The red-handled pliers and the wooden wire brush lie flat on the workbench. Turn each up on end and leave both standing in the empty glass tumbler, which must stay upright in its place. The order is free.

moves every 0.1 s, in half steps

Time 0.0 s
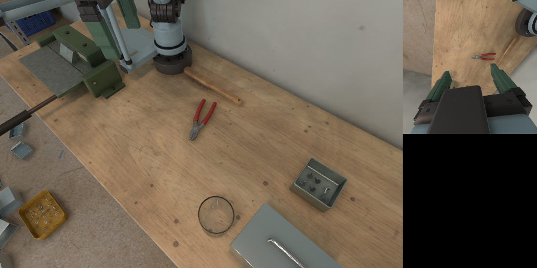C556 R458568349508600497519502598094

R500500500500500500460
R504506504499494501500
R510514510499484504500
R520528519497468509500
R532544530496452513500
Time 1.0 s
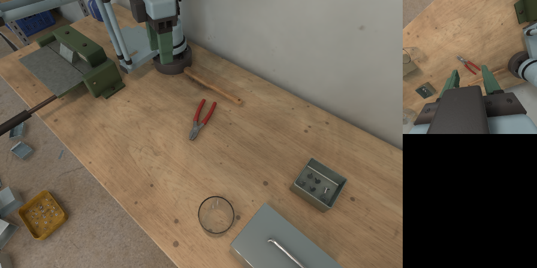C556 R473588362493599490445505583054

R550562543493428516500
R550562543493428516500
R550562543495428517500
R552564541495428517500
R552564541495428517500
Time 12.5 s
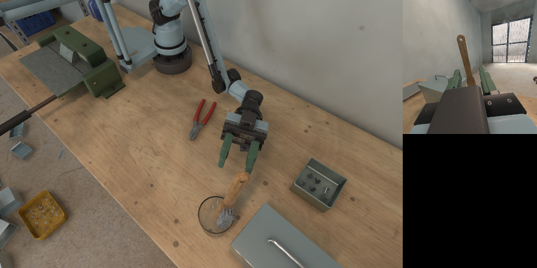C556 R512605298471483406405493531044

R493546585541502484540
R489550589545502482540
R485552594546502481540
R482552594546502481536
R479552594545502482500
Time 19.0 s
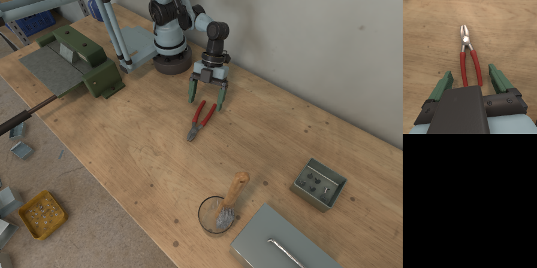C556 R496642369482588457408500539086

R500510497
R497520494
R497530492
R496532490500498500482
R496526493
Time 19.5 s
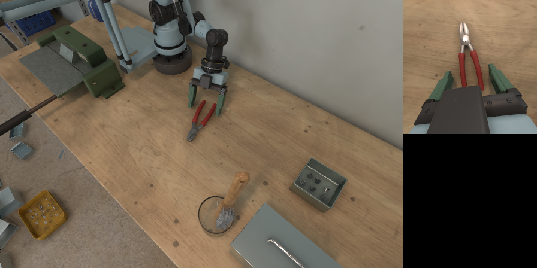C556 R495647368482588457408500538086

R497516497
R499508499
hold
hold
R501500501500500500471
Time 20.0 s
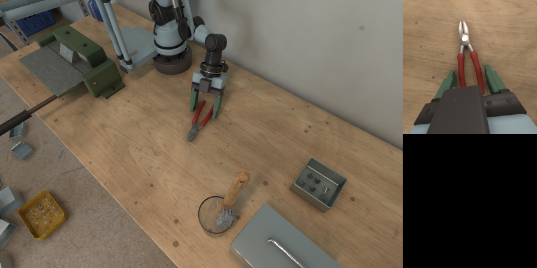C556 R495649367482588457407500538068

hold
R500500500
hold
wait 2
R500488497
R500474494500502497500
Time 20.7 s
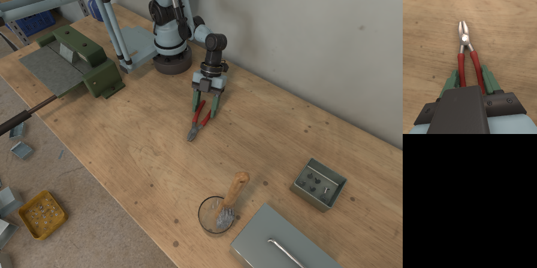C556 R495649367482588457407500538054

R501454487498508487500
R504436476494516475500
R503422456492524459500
R504418440490530449500
R503418428493534444500
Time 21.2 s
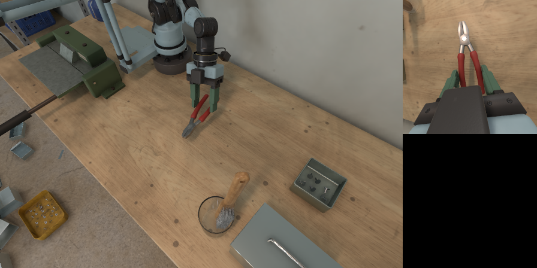C556 R496633359499590456418525551054

R503422422497534442500
R502428416502534441500
R502430411503534439500
R502434408507532440500
R501438407511530442500
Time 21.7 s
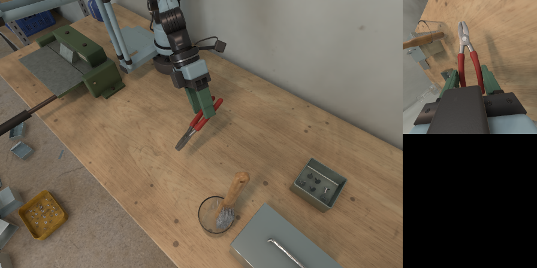C556 R497614338532583454459556572054

R502444405516528440500
R502446405519528440500
R501450404523526442500
R501452401526524441500
R499458402527520443500
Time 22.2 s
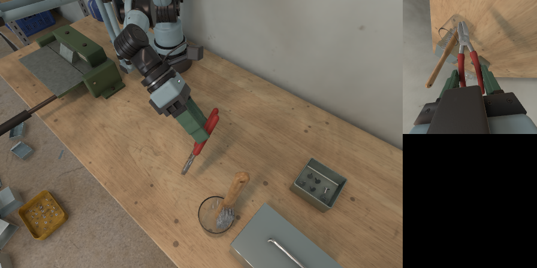C556 R497602316558569457502551586054

R499462400531518444500
R499470400534516444500
R498478407534514450500
R498488418530512457500
R499496435523508467500
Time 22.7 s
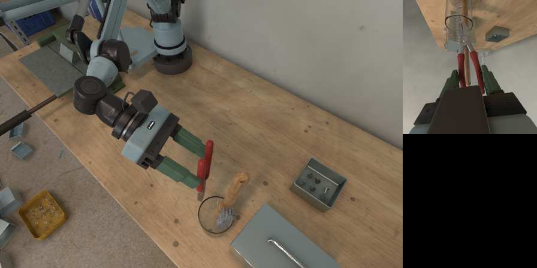C556 R497594289581546465533512594054

R499500455516504477500
R499502475511502486500
R500502489
hold
hold
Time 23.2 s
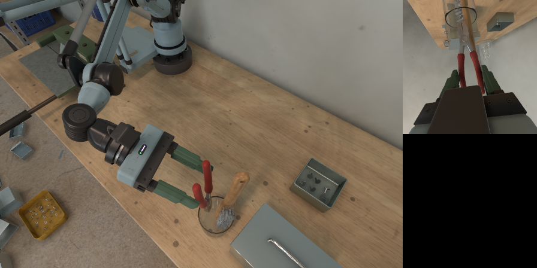C556 R497595283586540467536500593054

hold
R500510500500500497500
R500522500500500494500
R500538500
R500552500500500497500
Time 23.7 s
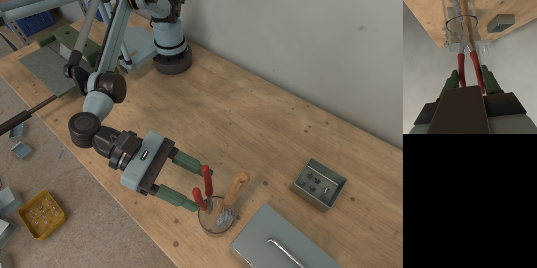C556 R497601283587537467536499593054

R500560500
R500560500
R500556500
R500550500
R500540500
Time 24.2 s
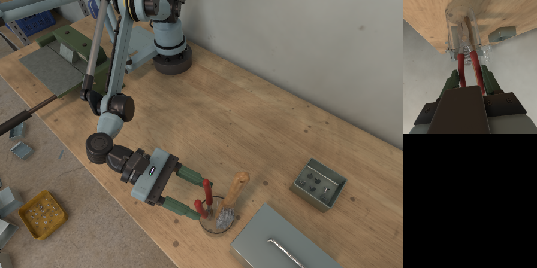C556 R497614283587537467536499593054

R500532500
R500520500
R500512500
R500506500
hold
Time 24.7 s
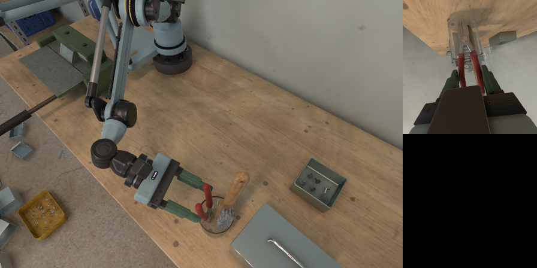C556 R497619283587537467536499593054

hold
R500500500500500500520
hold
hold
hold
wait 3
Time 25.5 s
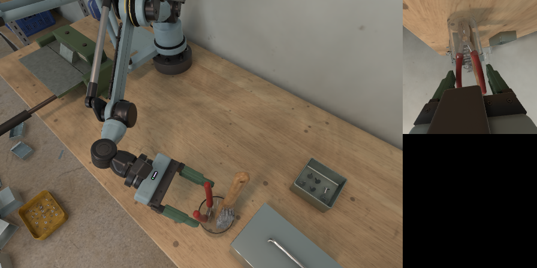C556 R497619283587537467536499593074

hold
R497492503500500500520
R493478504
R486454506
R476430508
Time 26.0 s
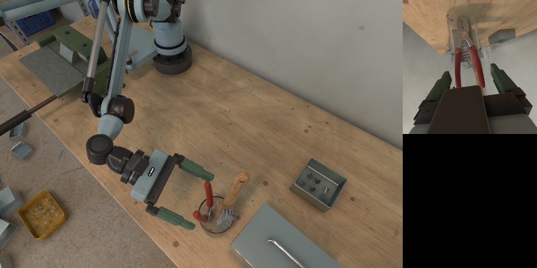C556 R495614283587537467536499593094

R469412512
R465402513
R464400515
R461402515
R465418513
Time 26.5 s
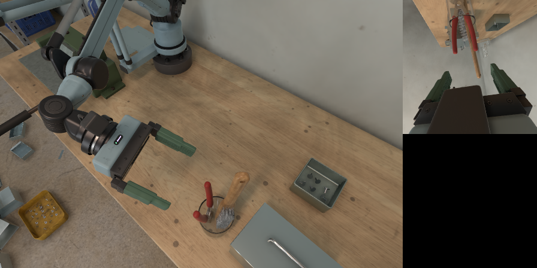C556 R486590287587538467536499593094

R473440510
R483464506
hold
hold
R500500500
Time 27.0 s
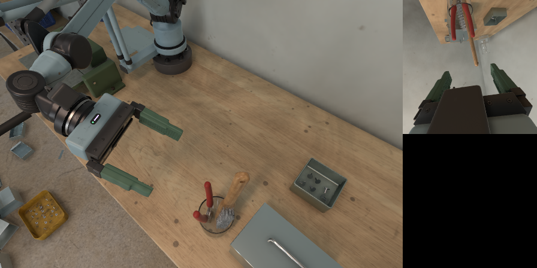C556 R483582288587537467536499593094

hold
hold
hold
hold
hold
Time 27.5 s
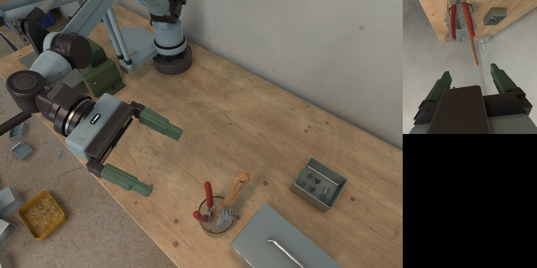C556 R482582288587537467536499593094

hold
hold
hold
hold
hold
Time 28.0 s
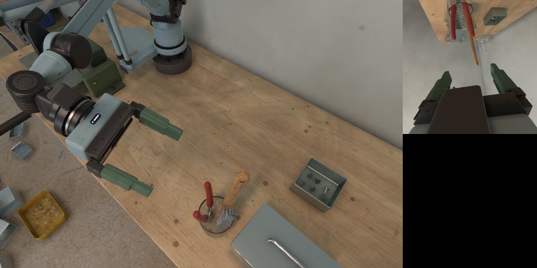C556 R482582288587537467536499593094

done
